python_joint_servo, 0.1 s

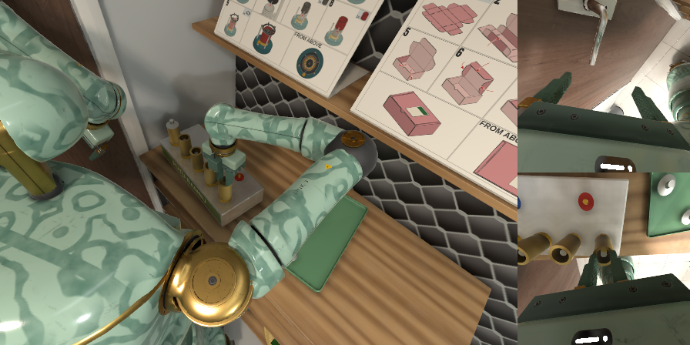R joints 113 32 -104 119 126 -94 129, 405 -105 170, -1 0 -100, -29 -96 0, 22. L joints 159 20 -131 138 155 -108 103, 310 251 283, 2 67 -74, -25 -72 -65, 110. Torso joints 292. Base. Camera -32 -308 772, 63 15 -76, 32 -94 8
right.servo_j([1.980, 0.561, -1.820, 2.075, 2.200, -1.642, 2.259])
right.gripper.move(0.022)
left.servo_j([2.768, 0.355, -2.295, 2.410, 2.712, -1.886, 1.805])
left.gripper.move(0.110)
torso.move(0.292)
base.move(0.000, 0.000, 0.000)

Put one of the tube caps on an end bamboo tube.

right.servo_j([1.996, 0.569, -1.817, 2.077, 2.221, -1.650, 2.254])
